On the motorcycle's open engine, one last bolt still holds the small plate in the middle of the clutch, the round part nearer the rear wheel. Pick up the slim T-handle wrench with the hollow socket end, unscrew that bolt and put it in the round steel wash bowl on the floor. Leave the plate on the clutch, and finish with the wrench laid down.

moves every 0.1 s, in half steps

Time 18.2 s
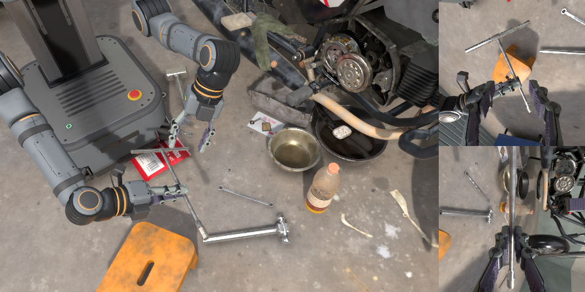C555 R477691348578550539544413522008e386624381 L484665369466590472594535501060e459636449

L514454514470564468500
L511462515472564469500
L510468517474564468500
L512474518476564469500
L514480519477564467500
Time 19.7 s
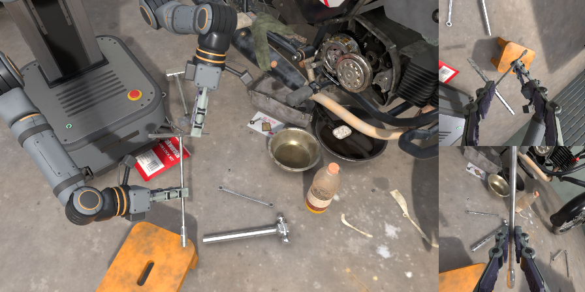C555 R477691348577550539563443448008e386624381 L489656374477584450503449414060e461641464

R498496504558538528500 L496516490480530485500
R499494502534522516500 L493524484
L490536476497506497500
L485548468
R497496503 L481558462498500499500
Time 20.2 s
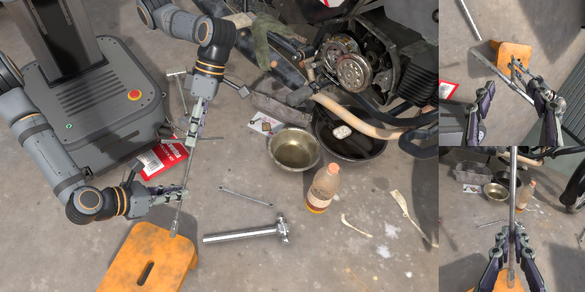C555 R477691348577550539558468425008e386624381 L487662369476581446487443419060e458641464

L481562457
L480564459
L482560460
L482552465
L487538473
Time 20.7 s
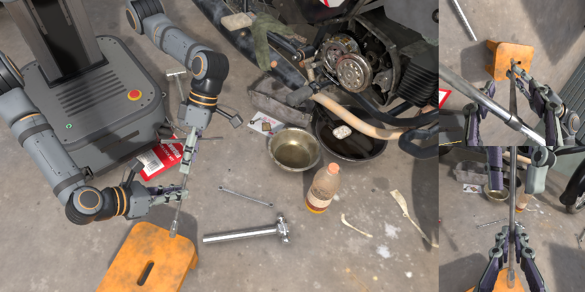C555 R477691348577550539558468425008e386624381 L483676360475580446488442419060e452641458

L493524484
L496510494
hold
hold
hold
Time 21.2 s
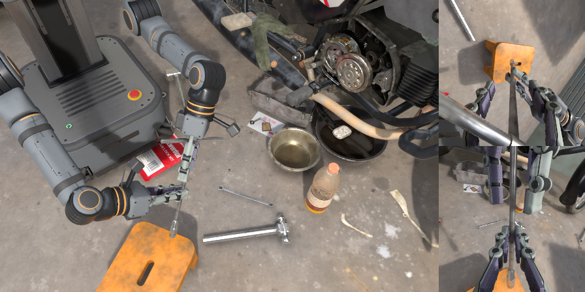C555 R477691348577550539558468425008e386624381 L482679358476580446488442419060e451641456

hold
hold
hold
L502498501
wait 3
L501498503500500500460
L501498503500500500460
L499498502500500500460
L499498502500500500460
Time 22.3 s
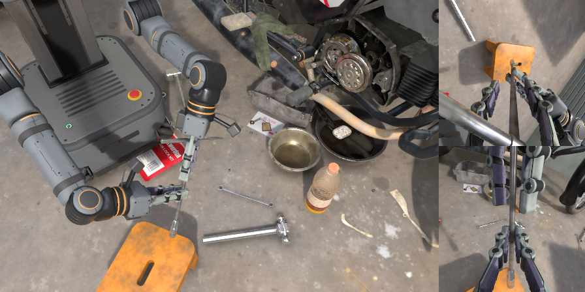C555 R477691348577550539558468425008e386624381 L483679358476581446488442419039e451640456

L499498502500500500461
hold
hold
hold
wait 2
R499494502500500500528
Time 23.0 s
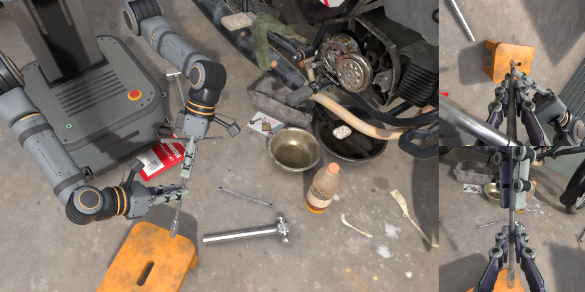C555 R477691349577550539558468426008e386624382 L482679358476580446488442419008e451640456

hold
hold
L499498502
hold
R497498503
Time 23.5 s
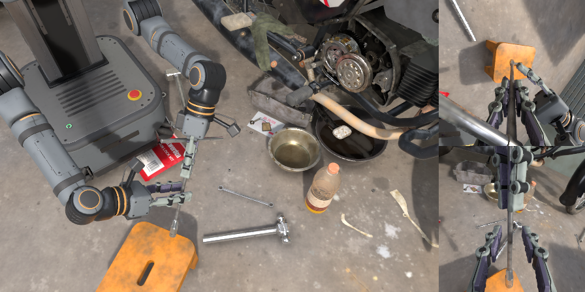C555 R477691348577550539558468426036e386624381 L482679358476581446488443419008e451640456

hold
hold
R493494501
R483488495
R469476487
R452466480
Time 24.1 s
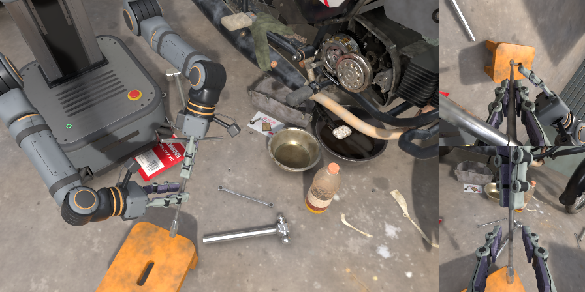C555 R475689347577550539558468426036e384627383 L482679358476581446488442419008e451640456

R445454475 L514500502496494494500
R443444474 L540504503494486482500
R453442478 L567492510492478466500
R463448485 L589462515494478452500
R476464490 L597430523498478447500
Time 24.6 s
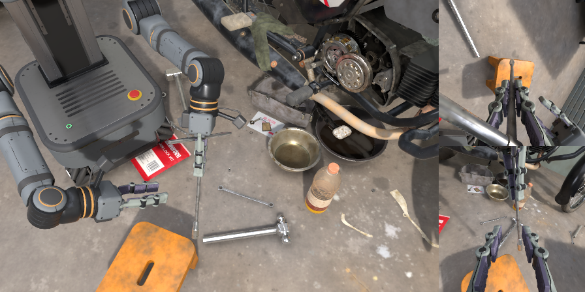C555 R464679342577550539558468425036e374633386 L492678359495581442486442420008e449642459

R488480497 L598410530502480447500
L592402540508478449500
R499496502 L587400551512476451500
L582402562515472454500
L580408574518470457500
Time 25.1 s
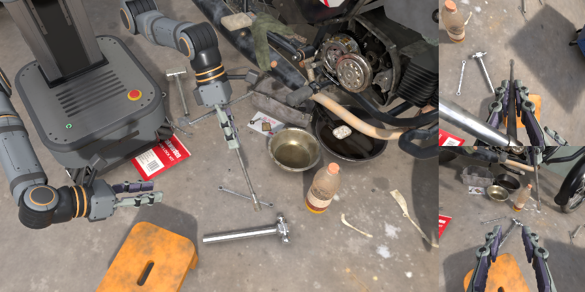C555 R462676341577550539558468425036e373633386 L512659368535579449480453414008e448642459

L578416584521466461500
L573426595526462463500
L569436606530458465500
L561448618536454465500
L556464627542452466500
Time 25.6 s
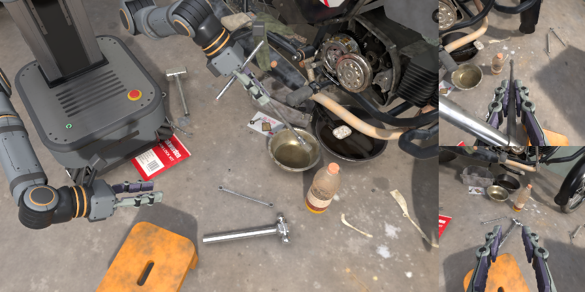C555 R462676341577550539558468425036e373633386 L528643388566572479496475403008e448641458

L548484630551450467500
L539504626559454468500
L528520615567458469500
L519538601572468471500
L511554583578480474500
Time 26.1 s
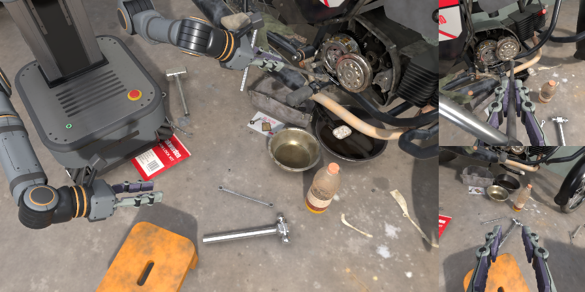C555 R462676341577550539558468425036e373633386 L536645414580551531527516405008e446642459

L503572566580492479500
L498586551582502484500
L494590536576508490500
L492582525562512496500
L491558516541512500500
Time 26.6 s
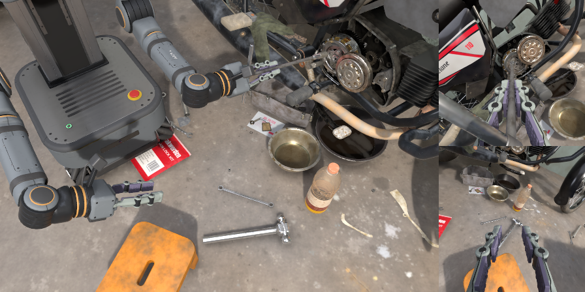C555 R462676341577550539558468425036e373633386 L536662424585515550532562428008e444643463

L494530508
L498510504
hold
hold
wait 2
L499498502501500498500
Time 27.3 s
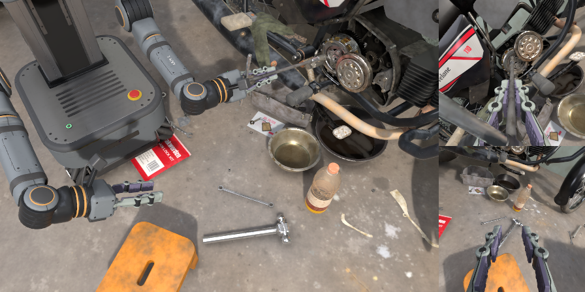C555 R462676341577550539558468425036e373633386 L536667425587512549529568433008e443644465

R500500500
L499498502
hold
R502498501
hold
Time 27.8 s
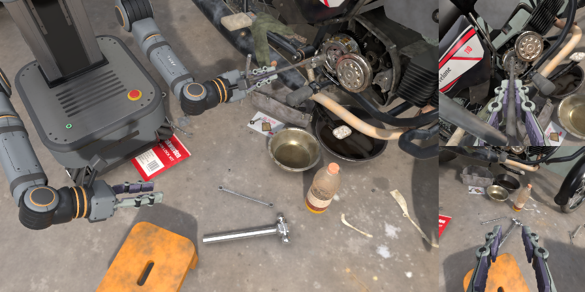C555 R462677341577550539558468425036e373633385 L536667425587511549529568433008e443644465

hold
L520496510503498503500
L541496517504498506500
L555494523507498509500
R499498502 L555496523505498509500
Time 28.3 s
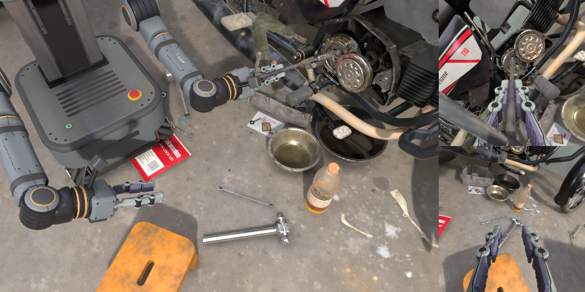C555 R463677341577550539558468425036e374633385 L542666428586513550527571435008e448644465

L542496519504498506500
L525496513
L512498507
L507498505
L505500504
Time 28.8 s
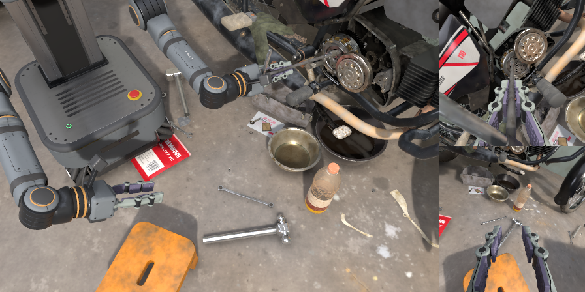C555 R462676341577550539558468425036e374633385 L547666430585514551526572436008e453643466

hold
hold
hold
L501498503
L499496502
L499498502
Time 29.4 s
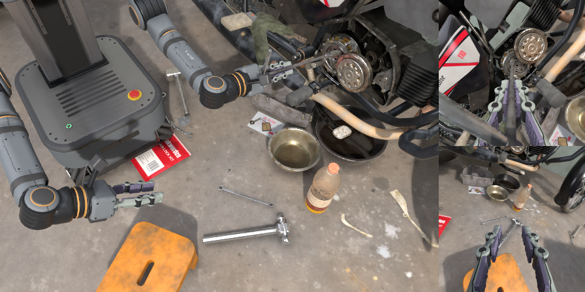C555 R463677341577550539558468426036e374633385 L547666430585514551526572436008e453643466

L501498503
L504500500503502503500
L507500499504504506500
L508502497497504503500
L510504498488502497500
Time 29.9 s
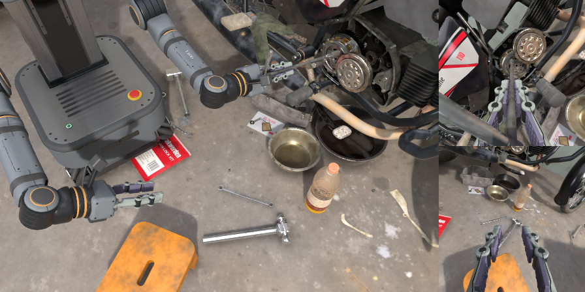C555 R462676341577550539558468425036e374633385 L547666429585515551525573436008e453643466

L509510493493500495500
L510516491502498494500
L512520492509496493500
L510520496510496491500
L510518498510496491500
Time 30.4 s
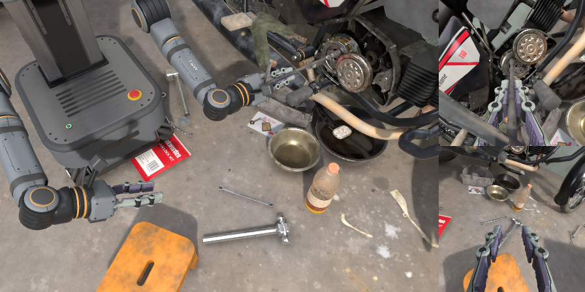C555 R462677341577550539558468425036e374633385 L548670427583508555533573440008e456641460

L510516502508496492500
L509510504504498495500
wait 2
L508498508
hold
L506498507
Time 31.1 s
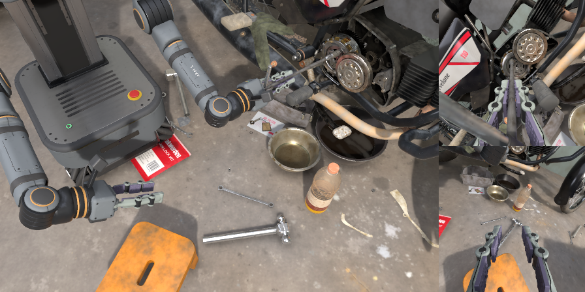C555 R463677341577550539558468425036e374633385 L549672426583504556535574442008e458639457

L498496504500502500500
L488494504499504502500
L465486507495510507500
L445478512491514511500
L452478512492512510500
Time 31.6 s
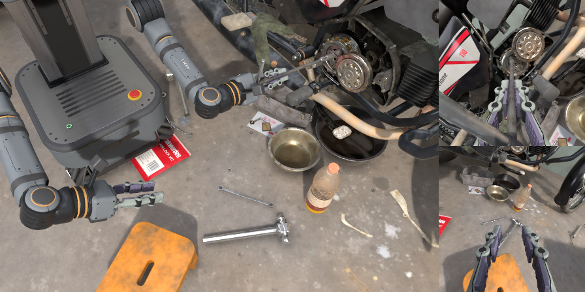C555 R463676341577550539558468426036e374633385 L542669428586511550527573437008e451643463

R499496502
hold
hold
hold
R499498502 L520488504496498500500
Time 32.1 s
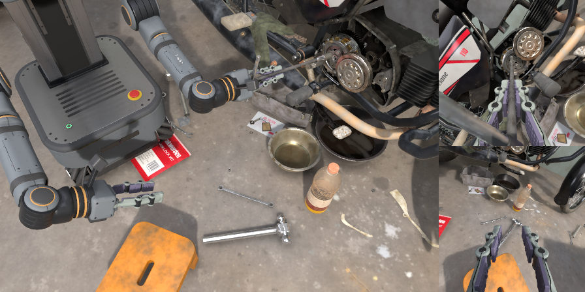C555 R463676341577550539558468425036e374633385 L541669428586512549526573437008e447644466

L537480509490496502500
L541480510
L526488511
L513496505
hold
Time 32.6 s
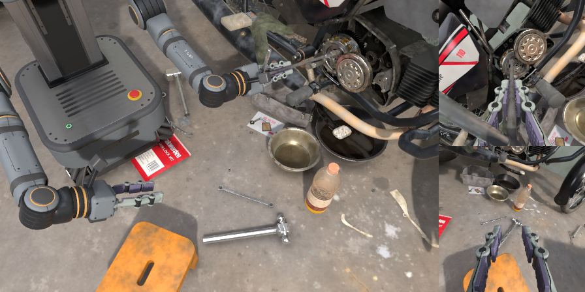C555 R462676341577550539558468425036e374633385 L547666430585515550526571434008e452643467

L504500500503502503500
L505500498504504506500
L508500497497504503500
L509502495488502497500
L509510493492500494500
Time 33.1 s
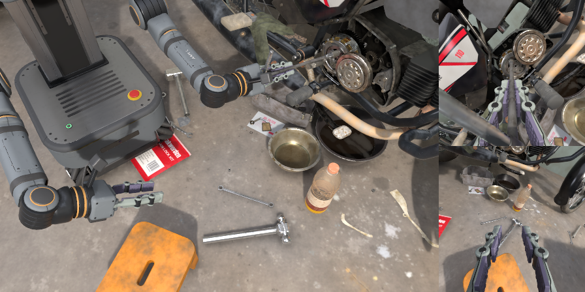C555 R462676341577550539558468425036e374633385 L548666429585516550527569433008e453643466

L510516491502498494500
L510522491509496493500
L509522495510496491500
L510520498510496491500
R499498502 L508516501508496492500
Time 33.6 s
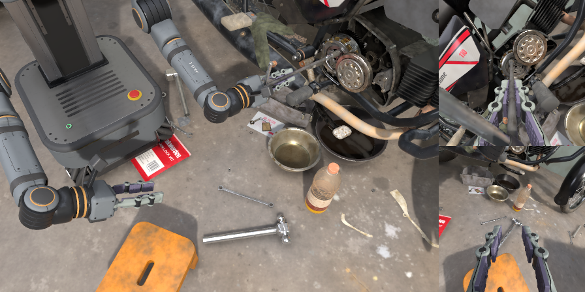C555 R462676341577550539558468425036e374633385 L549671427583506555535571439008e457640459

hold
hold
hold
hold
L498498506500502500500
L486494503499504502500
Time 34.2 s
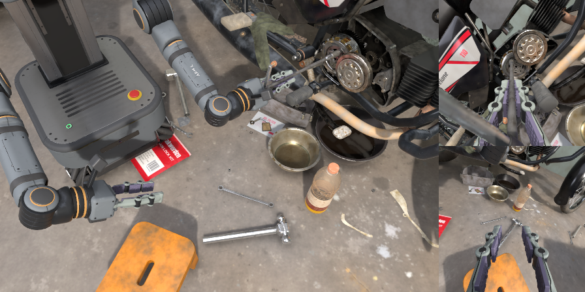C555 R462676341577550539558468425036e374633385 L549671426583505555536572440008e458639457

L464488509495510507500
L445480512491516511500
R499498502 L452480512
L475486509497506503500
hold
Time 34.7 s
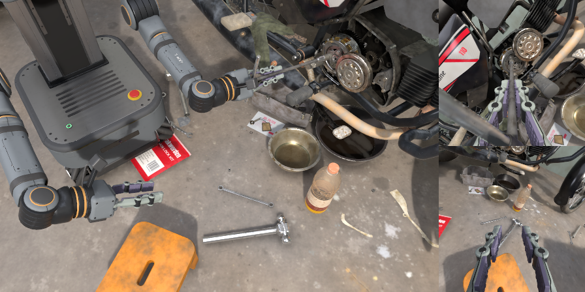C555 R462676341577550539558468425036e374633385 L541669428587512548526571434008e447644467

hold
hold
L511510515500506489500
L523520529499510480500
L525522530501510481500
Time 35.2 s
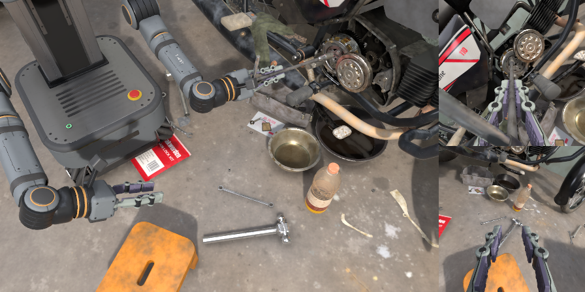C555 R463677341577550539558468425036e374633385 L542670430589507546529569434008e448644469

L519510521
L510502508
L507500505
L504502500504502502500
L505502498506504502500
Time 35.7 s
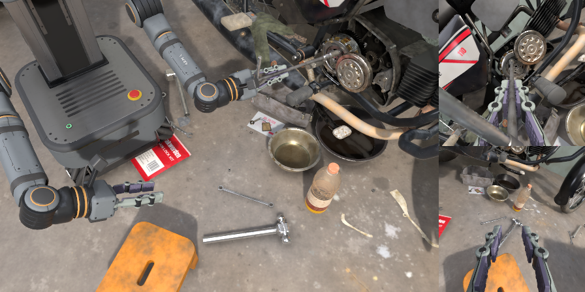C555 R463677341577550539558468425036e374633385 L545672433590503544530569434008e449644471

L506504496498506499500
L508504497489506495500
R500498500 L512504492491500496500
L514504486499494502500
L518502483503488503500
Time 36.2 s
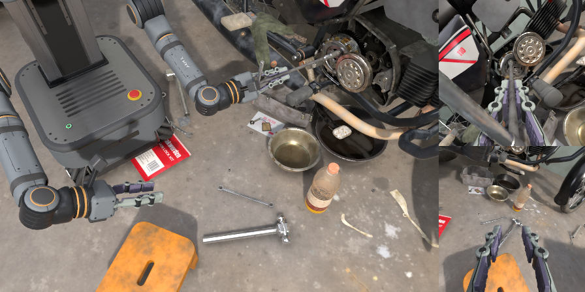C555 R463676341577550539558468425036e374633385 L546673431589502545532567433008e451644468

R499498502 L518498483502486505500
L518496488500486504500
L516494492499488502500
L512496496500492500500
L510496502
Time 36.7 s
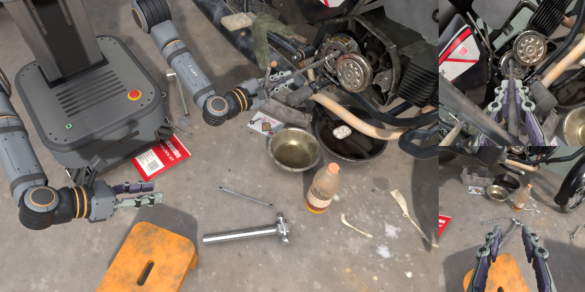C555 R462677341577550539558468425036e374633385 L548673427584503554538568437008e457640458

L507496505500498500500
hold
hold
L498492504499500502500
L488488502496502505500
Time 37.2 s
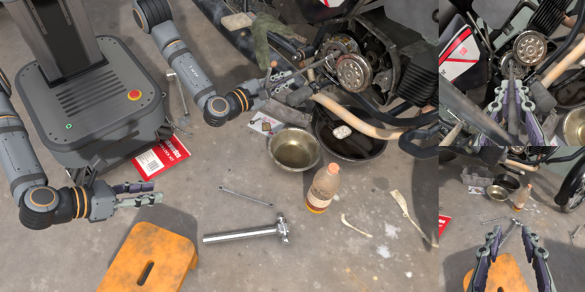C555 R463677341577550539558468426036e374633385 L548672427584503554538569438008e457640458

L465482507492508510500
L445478512491514511500
R499496502 L452482512494514508500
L475488509
hold
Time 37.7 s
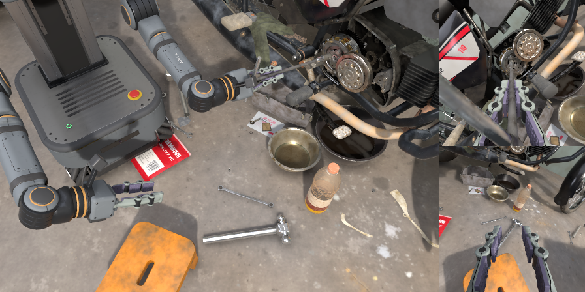C555 R462676341577550539558468426036e374633385 L540669429587512547528568432008e446644468

hold
L499498502
R499498502 L500500504497500497500
L513508516491504485500
L524516525487508473500
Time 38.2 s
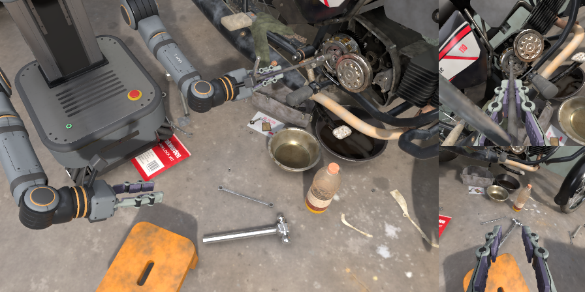C555 R462676341577550539558468425036e374633385 L541669429588510547529566431008e447644468

L526516526488508476500
L520508519
L511502509
hold
L504500500503500499500
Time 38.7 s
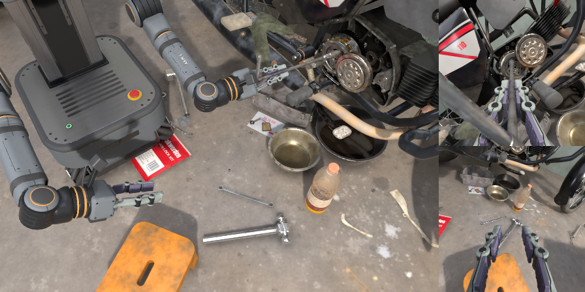C555 R462676341577550539558468425036e373633385 L545672433590503543533559426008e449644471

L505502498504502502500
L505502498500502500500
L505504498494504498500
L505502498494502498500
L505500498500502500500
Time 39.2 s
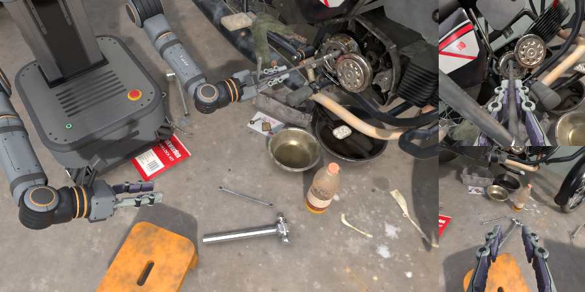C555 R462676341577550539558468425036e374633385 L545673432590502543534558426008e450644470

hold
hold
hold
L501496503
L496494505
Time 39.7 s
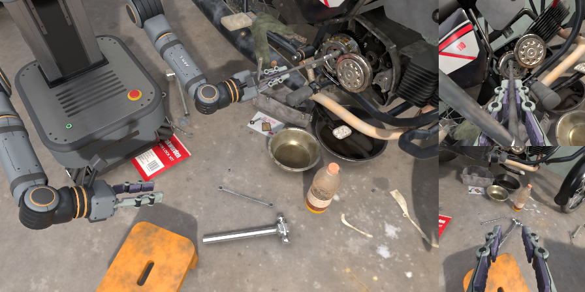C555 R463676341577550539558468426036e374633385 L545672432590503543533559426008e450644470

L493490506500502500500
L493488506500500500500
L496490505
hold
hold
hold
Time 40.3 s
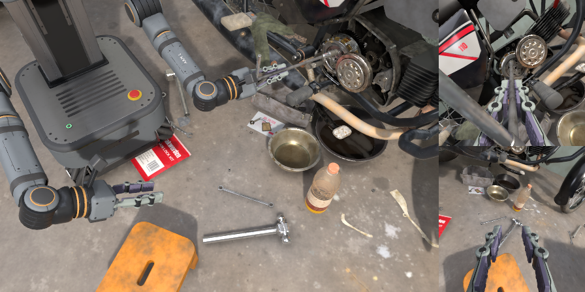C555 R462676341577550539558468425036e374633385 L544671432590503543533559426008e448645472

L500496504499500497500
L500496504497502497500
L502496505
L503498503
L504500500502500501500
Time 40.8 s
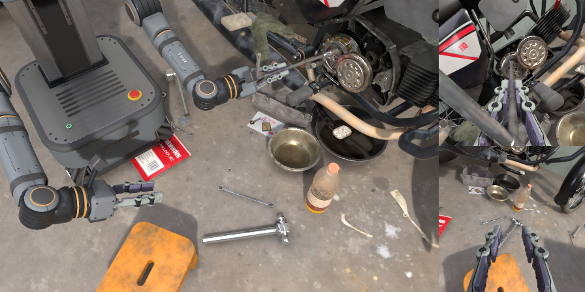C555 R462676341577550539558468425036e373633385 L545671433591502542533558425008e448645473

L503504497
L505506498498502499500
L505506498493504497500
L505504498494502498500
L507502494500500500500
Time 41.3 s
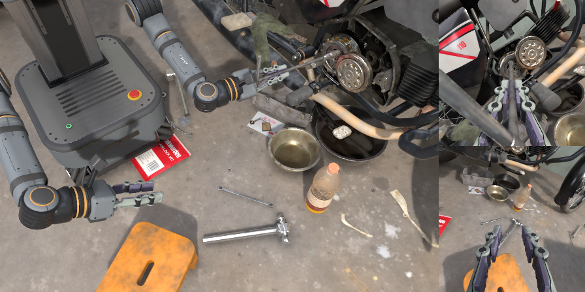C555 R462676341577550539558468425036e373633385 L545672432591502542534556424008e449644471

hold
hold
hold
hold
L504500495500500500500
L508500490500494500500
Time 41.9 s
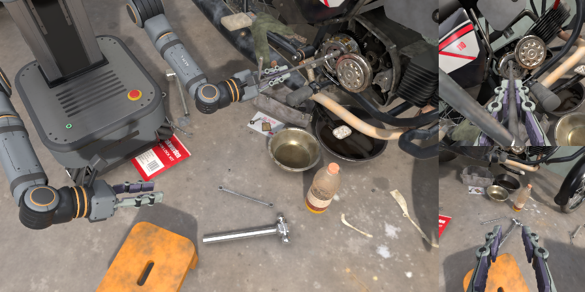C555 R463676341577550539558468426036e374633385 L546672432590502543534557426008e450644470

L515498485499490502500
L515498485499488502500
L514496486499488502500
L512498488500490500500
L508496492499494502500
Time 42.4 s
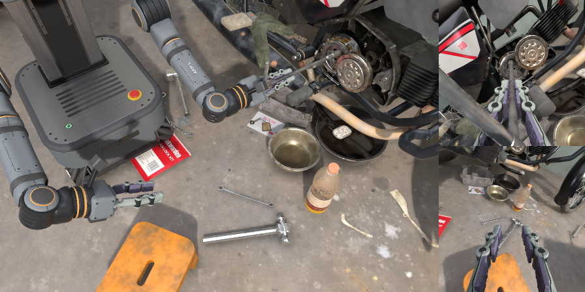C555 R462676341577550539558468425036e373633385 L549672428586502552541558429008e456641461

hold
hold
hold
hold
hold
L503500499515498511500
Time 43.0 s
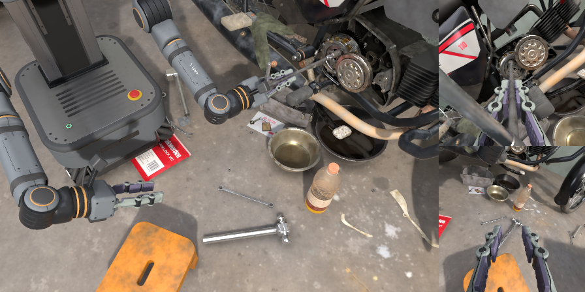C555 R462676341577550539558468425036e373633385 L549672428585503553542558430008e457640460

L504500495530498521500
L504500495542498530500
L503500497545502534500
L504502495546504534500
L504504495550506536500
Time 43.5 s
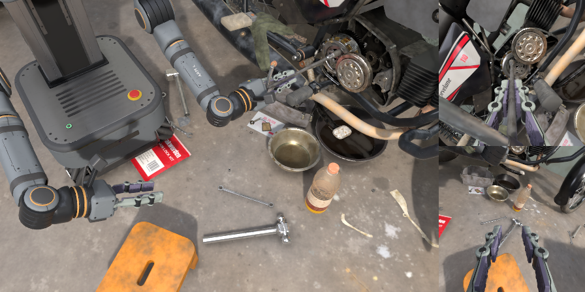C555 R462676341577550539558468426036e374633385 L550672427583503556532579447009e459639457

L508504492559506542500
L508506490566508549500
L508506492562506545500
L504504495544506535500
hold
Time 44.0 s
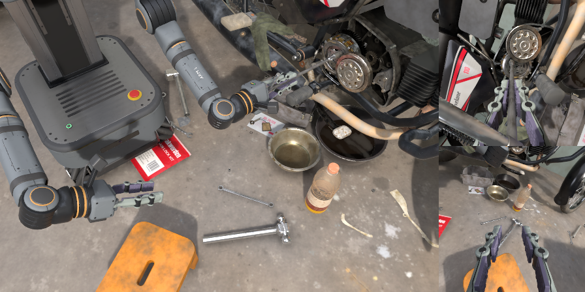C555 R462676341577550539558468425036e373633385 L551672426583503556521591464009e460638454

hold
hold
L503504497541506532500
L504504495552506541500
L504504495552506541500
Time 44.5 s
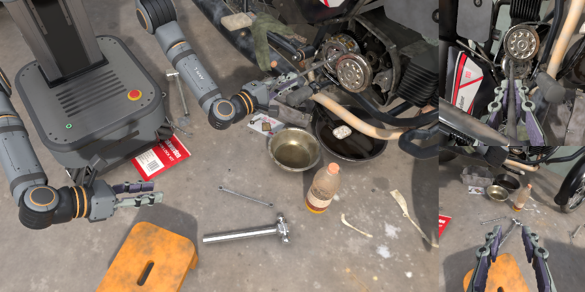C555 R462676341577550539558468425036e373633385 L551673425583503556514595473009e461637454

hold
hold
hold
L502500501490502498500
L501500503455502473500
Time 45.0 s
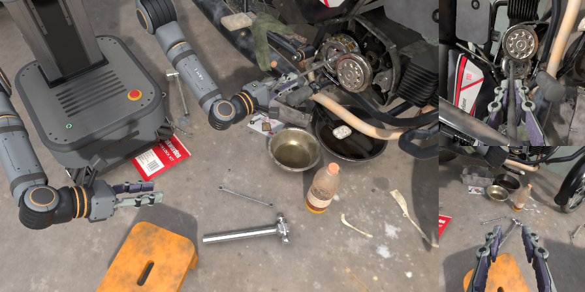C555 R462676341577550539558468425036e373633385 L551673425583503555515595471009e461637454

L502498501427500452500
L502498501405500437500
L502494501393498428500
L498494504392496427500
L498496504394496426500
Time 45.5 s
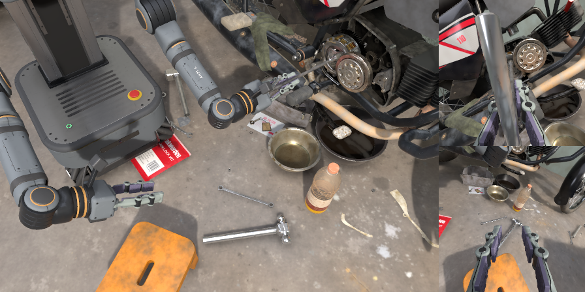C555 R462676341577550539558468425036e373633385 L551673425584503554549538422009e460638455

L498498504394496426500
L498498504394496426500
L499498502399496430500
L504498495424496447500
L511500485455498468500
